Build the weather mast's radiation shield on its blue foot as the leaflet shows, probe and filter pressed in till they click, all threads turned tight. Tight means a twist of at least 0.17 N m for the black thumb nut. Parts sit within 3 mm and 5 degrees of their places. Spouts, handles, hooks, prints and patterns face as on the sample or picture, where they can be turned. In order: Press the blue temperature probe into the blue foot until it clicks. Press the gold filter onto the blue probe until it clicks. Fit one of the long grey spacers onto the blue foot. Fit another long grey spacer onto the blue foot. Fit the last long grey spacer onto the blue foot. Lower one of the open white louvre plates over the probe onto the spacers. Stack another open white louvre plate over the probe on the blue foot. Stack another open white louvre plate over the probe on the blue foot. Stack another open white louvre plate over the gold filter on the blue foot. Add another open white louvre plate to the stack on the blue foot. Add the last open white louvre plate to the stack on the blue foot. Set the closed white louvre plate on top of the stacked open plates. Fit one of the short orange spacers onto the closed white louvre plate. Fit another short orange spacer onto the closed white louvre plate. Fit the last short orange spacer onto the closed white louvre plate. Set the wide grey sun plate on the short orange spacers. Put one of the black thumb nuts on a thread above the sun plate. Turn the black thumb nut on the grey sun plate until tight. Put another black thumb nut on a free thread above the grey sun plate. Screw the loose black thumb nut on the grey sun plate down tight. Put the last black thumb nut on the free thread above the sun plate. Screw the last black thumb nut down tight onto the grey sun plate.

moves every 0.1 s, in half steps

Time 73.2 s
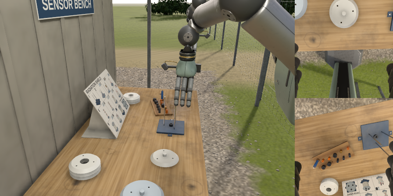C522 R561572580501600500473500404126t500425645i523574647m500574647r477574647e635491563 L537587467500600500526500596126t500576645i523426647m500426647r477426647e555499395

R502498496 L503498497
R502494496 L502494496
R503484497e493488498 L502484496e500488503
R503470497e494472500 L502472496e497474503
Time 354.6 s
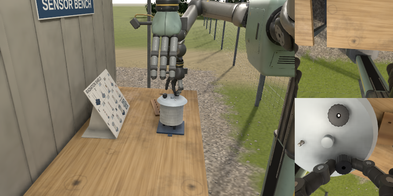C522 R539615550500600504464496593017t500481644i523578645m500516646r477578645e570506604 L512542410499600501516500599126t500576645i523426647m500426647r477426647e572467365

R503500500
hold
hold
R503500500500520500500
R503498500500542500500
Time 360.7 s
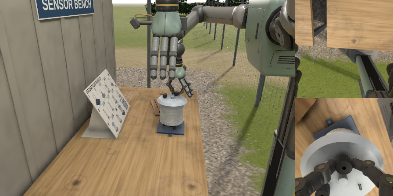C522 R540615550502600497580496440017t500482645i523580644m500517646r477589640e575516609 L512542410499600501516500599126t500576645i523426647m500426647r477426647e572466365

R504496499500606500500
R504496499500608500500
R504496499499606498500e504506505
R504496499497606500500
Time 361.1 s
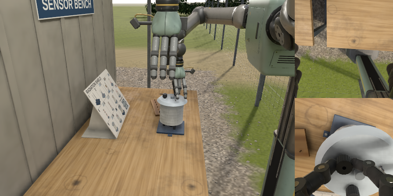C522 R540615550500600496512496401017t500482644i523578644m500517646r477589640e577517610 L512542410499600501516500599126t500576645i523426647m500426647r477426647e572466365

R504496499500602500500t500520492m500471486
R504496499500578500500t500507498m500489497
R503496497500548500500t500499500m500499500
R503496497500524500500m500500499
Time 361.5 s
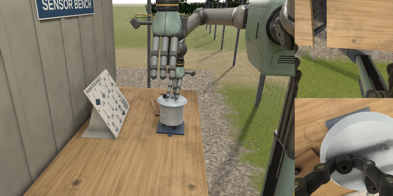C522 R540615550498600497462497408020t500480645i523578644m500518647r477589640e578519611 L512542410499600501516500599126t500576645i523426647m500426647r477426647e572466365

Rt500499499m500500499
R503498500m500500499
Rt500498500i500503499m500503500r500502499
Rt500496500m500505500
R503498500500496500500t500496500
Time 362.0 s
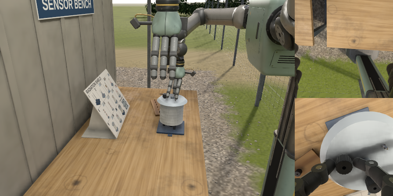C522 R540615550498600497462497408027t500477645i523581644m500522647r477589640e578519611 L512542410499600501516500599126t500576645i523426647m500426647r477426647e572466365

R503498500500470500500t500497500i500507496m500502500r500505497
R501498502500436500500i500513493r500509493e497488497
R501500502501408502500i500514492
R503498500501392502500i500512492r500507494
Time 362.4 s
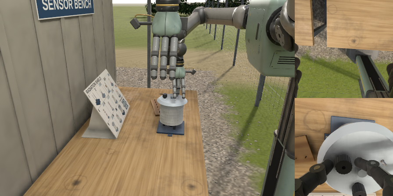C522 R540615550499600497514497401030t500475645i523593637m500523647r477597634e577518610 L512542410499600501516500599126t500576645i523426647m500426647r477426647e572467365

R503498500500386500500i500510492r500506495
R501498502500384500500r500505496e490486495
R501500502501384502500i500505496
R500500500501384502500i500503498
